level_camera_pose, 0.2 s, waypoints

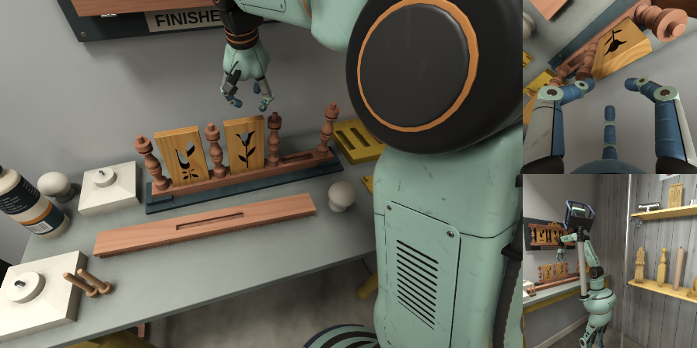R -21 324 520, 8 97 23, -68 -12 73, 51, tips 0 -33 146, 29 17 147, -29 17 147. Base. Head -17 49. Camera 560, 0 75 66, 100 0 0
R495581380508597523432488573051t500500500i500500500m500500500 B500500500 E500500

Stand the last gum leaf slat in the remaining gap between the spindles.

R508581385507596525423489563051m499500500
